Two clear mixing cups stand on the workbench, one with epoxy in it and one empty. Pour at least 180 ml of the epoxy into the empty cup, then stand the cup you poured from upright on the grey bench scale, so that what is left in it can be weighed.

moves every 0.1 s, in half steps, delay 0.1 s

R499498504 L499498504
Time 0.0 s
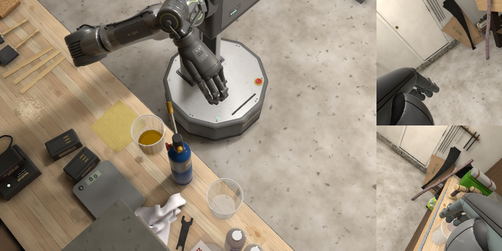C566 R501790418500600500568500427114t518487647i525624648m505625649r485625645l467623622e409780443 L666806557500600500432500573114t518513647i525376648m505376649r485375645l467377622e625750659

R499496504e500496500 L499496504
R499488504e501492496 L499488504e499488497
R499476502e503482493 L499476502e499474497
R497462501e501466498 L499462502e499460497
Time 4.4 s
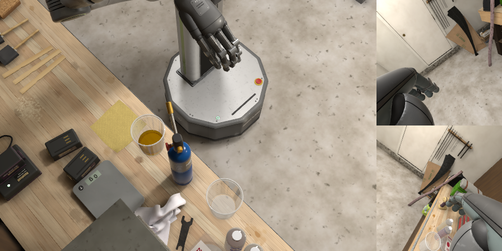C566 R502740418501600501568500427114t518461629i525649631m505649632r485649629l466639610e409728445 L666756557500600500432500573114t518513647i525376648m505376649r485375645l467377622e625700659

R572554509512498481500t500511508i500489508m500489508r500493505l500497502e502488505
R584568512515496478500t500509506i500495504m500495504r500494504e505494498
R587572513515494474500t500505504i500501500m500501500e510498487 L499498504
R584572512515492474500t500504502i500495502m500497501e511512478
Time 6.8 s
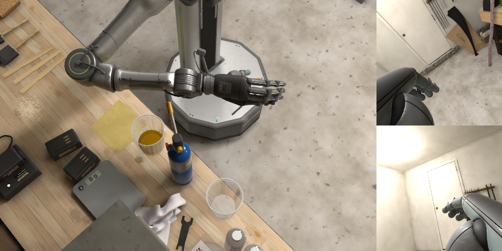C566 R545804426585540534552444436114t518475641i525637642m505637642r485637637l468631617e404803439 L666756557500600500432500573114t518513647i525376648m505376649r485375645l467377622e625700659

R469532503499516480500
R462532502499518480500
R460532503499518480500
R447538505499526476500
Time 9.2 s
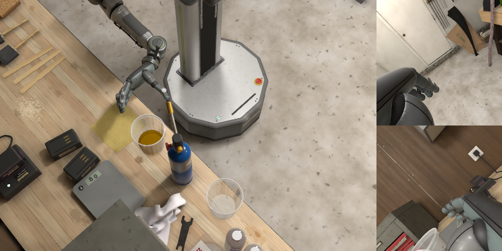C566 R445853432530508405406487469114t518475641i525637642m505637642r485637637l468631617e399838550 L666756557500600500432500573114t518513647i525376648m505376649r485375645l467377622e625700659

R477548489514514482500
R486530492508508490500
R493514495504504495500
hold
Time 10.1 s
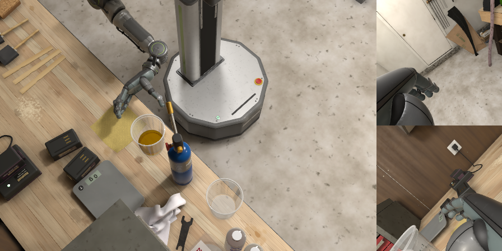C566 R441862430523512403403500477114t518475641i525637642m505637642r485637637l468631617e401842547 L666756557500600500432500573114t518513647i525376648m505376649r485375645l467377622e625700659

R522518444t500502501i500498501m500498501r500498502l498503498
R524520430
R519522424t500504501i500496502m500498501l499498501
R516520422t500502501i500498501r500496502
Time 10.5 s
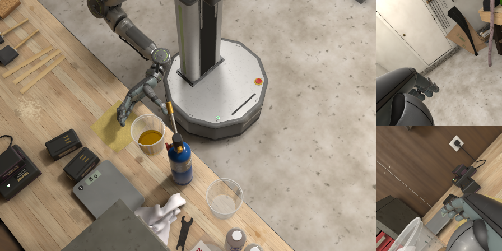C566 R444865422523512403403500477114t518476641i525635642m505635643r485636639l466633616e402847538 L666756557500600500432500573114t518513647i525376648m505376649r485375645l467377622e625700659

R514518428t500504501i500497501m500499500r500495503l500496503
R510512437t500499500i500498501m500498501r500498501
R507508451t500502502i500497502m500495503r500498501
R505506465t500501500i500499500m500499500
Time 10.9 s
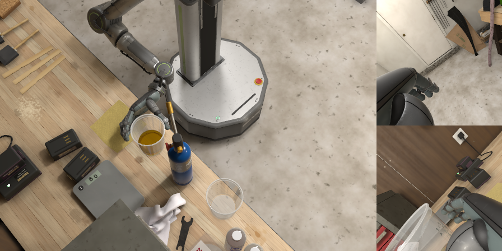C566 R446868409523512403403500477114t518480642i525631644m505634644r485632641l466629619e403851524 L666756557500600500432500573114t518513647i525376648m505376649r485375645l467377622e625700659

R504504478t500508502i500496501m500498500
Rt500501501i500501500m500501500
R500498496t500503501i500499501m500499501
Rt500507502i500496502m500498501
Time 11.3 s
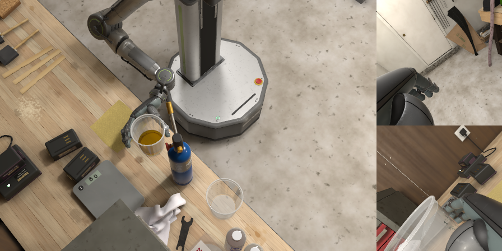C566 R447869404523512403403500477114t518484644i525629645m505631645r485630642l466628619e403852519 L666756557500600500432500573114t518513647i525376648m505376649r485375645l467377622e625700659

Rt500499500i500499501m500499501r500499501l500495503
Rt500499501i500497502m500497502r500495503l501492505
Rt500495498i500496502m500496502l501494503
Ri500495503m500495503r500494502
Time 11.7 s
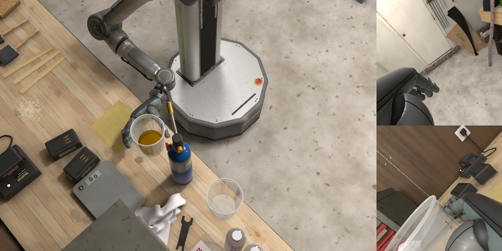C566 R447868404523512403403500477114t518484645i525628647m505629646r485629643l466623622e403852519 L666756557500600500432500573114t518513647i525376648m505376649r485375645l467377622e625700659

Ri500496502m500496502r500494500l500498501
Rt500498499i500497501m500496501l499498501
Rt500498499i500496500m500495500r500496500l499496502
Ri500496500m500495500r500495500l500495502
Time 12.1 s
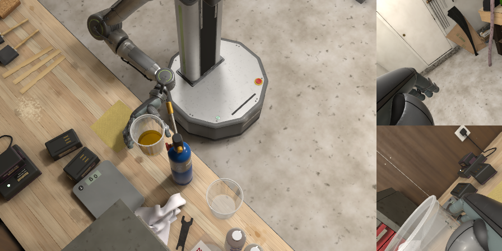C566 R447868404523512403403500477114t518482643i525621649m505624649r485621645l468616626e403852519 L666756557500600500432500573114t518513647i525376648m505376649r485375645l467377622e625700659

Rt500499500i500496500m500495500r500495500l500495502
Rt500499500i500496500m500495500r500495500l500495502
Ri500496500m500495500r500495500l499495501
Ri500496500m500495500r500495500l500495500
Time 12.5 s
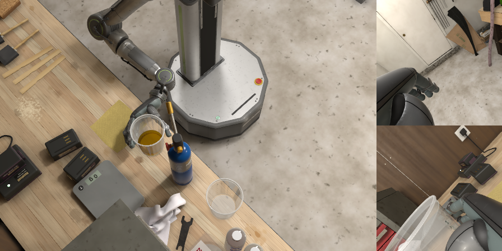C566 R447868404523512403403500477114t518479643i525615649m505617649r485615645l468607630e403852519 L666756557500600500432500573114t518513647i525376648m505376649r485375645l467377622e625700659

Ri500496500m500495500r500495500l500496500
Ri500496500m500495500r500495500l500496500
Ri501496500m500495500r500495500l500495500
Ri501496500m500495500r500495500l500501500
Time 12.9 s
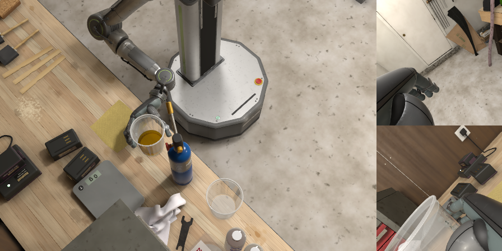C566 R447868404523512403403500477113t518479643i524610649m505610649r485608645l467601630e403852519 L666756557500600500432500573114t518513647i525376648m505376649r485375645l467377622e625700659

Ri500496500m500495500r500495500l500502500
Ri500496500m500495500r500495500
Ri500496500m500495500r500495500
Ri500496500m500495500r499500500
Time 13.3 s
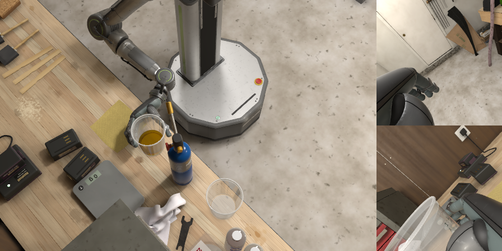C566 R447868404523512403403500477107t518479643i525605649m505604649r486602645l467601630e403852519 L666756557500600500432500573114t518513647i525376648m505376649r485375645l467377622e625700659

Ri500496500m500495500r500501500
Ri500496500m500499500
Ri500500499m500501500
Rt500506502i500499500m500499500r500499500
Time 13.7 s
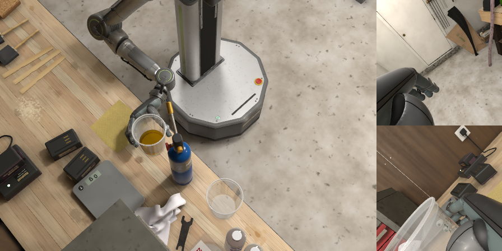C566 R447868404523512403403500477103t518479642i525600649m505600649r485601645l467601630e403852519 L666756557500600500432500573114t518513647i525376648m505376649r485375645l467377622e625700659

Rt500511503i500496500m500497499
Rt500513503i500493500m500496499r500498500
Rt500508502i500492500m500495499
Rt500506502i499490500m500493499r500498500
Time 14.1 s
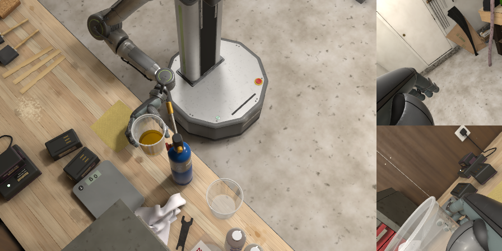C566 R447868404523512403403500477096t518487645i525601649m505600649r485600645l467601630e403852519 L666756557500600500432500573114t518513647i525376648m505376649r485375645l467377622e625700659

hold
hold
hold
hold
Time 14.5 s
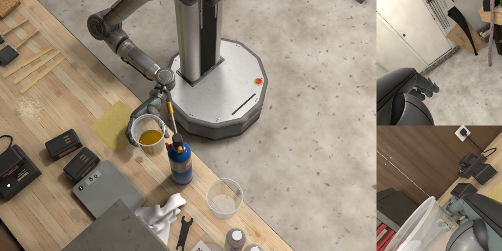C566 R447868404523512403403500477094t518488646i525600649m505600649r485600645l467601630e403852519 L666756557500600500432500573114t518513647i525376648m505376649r485375645l467377622e625700659

hold
R497500501t498504500r500498500
hold
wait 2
R499492502
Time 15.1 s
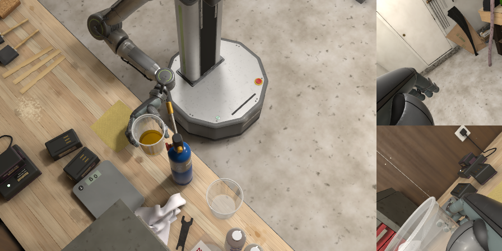C566 R447868404523512403403500477093t518488645i525599649m505599649r485599645l467601630e403852519 L666756557500600500432500573114t518513647i525376648m505376649r485375645l467377622e625700659

R501482503503502499500
R511466504501504498500
R527454508500510500500t500503501m500495500r500498500
R558442517500516500500
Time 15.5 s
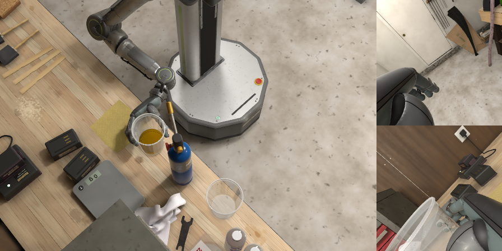C566 R447866404522513403402500478093t517488645i524599649m505599649r485599645l467601630e403852518 L666756557500600500432500573114t518513647i525376648m505376649r485375645l467377622e625700659

R586438521500524500500
R611442518499526497500
R626450513499526497500
R633460505499522497500
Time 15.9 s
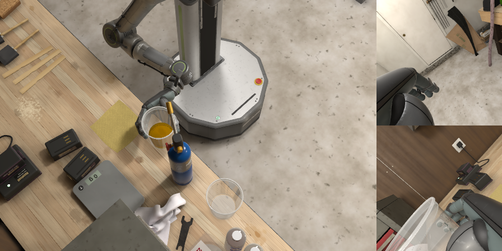C566 R459857407510513401401500490094t517487646i524599649m504599650r485599645l467601630e420866517 L666755557500600500432500573114t518513647i525376648m505376649r485375645l467377622e624700659

R634466497499518497500
R633470486499514497500
R630472476499510497500
R627476467499506497500
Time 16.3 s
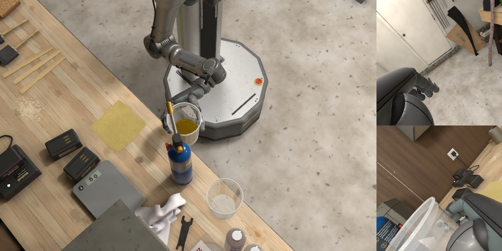C566 R481851407498513401400501502094t517487646i524599649m504599650r485599645l467601630e458881515 L667756557500600500432500573114t518513647i525376648m505376649r485375645l467377622e624700659

R624478459497504497500
R619480448t501504500i501492499
R616480441498498495500
R611482432498496493500
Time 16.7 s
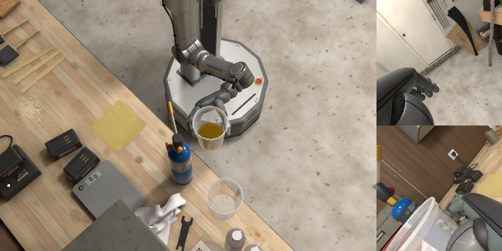C566 R503847400494512401400502506094t517487645i525599649m504599650r485599645l467601630e485883506 L667756557500600500432500573114t518513647i525376648m505376649r485375645l467377622e625700659

R607482426497494492500
R599482419497492492500
R595482413497492492500
R589482406497492490500
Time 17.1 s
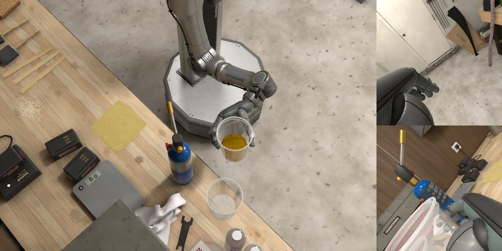C566 R522845388497510401400506504093t518487645i525599649m505598650r485598645l467601630e499880491 L667756557500600500432500573114t518513647i525376648m505376649r485375645l467377622e625700659

R584484402496490488500
R575484397497490486500
R569486392496490483500
R562486387495492481500
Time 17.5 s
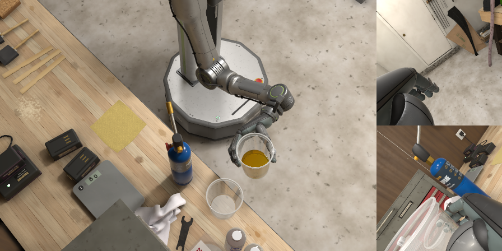C566 R537842371502508400401512499093t517487645i525599649m505598650r485598645l467601630e507874474 L667756557500600500432500573114t518513647i525376648m505376649r485375645l467377622e625700659

R555488382494492476500
R548488379492494471500
R536488381492496465500
R521492399491498462500
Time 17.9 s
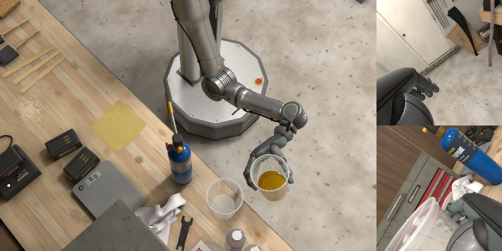C566 R548840351507503400403524494093t517487645i525599649m505598650r485598645l467601630e513864456 L667756557500600500432500573114t518513647i525376648m505376649r485375645l467377622e625701660

R506494421490498460500
R494498450491498462500
R487498473492500467500
R487498490494500476500
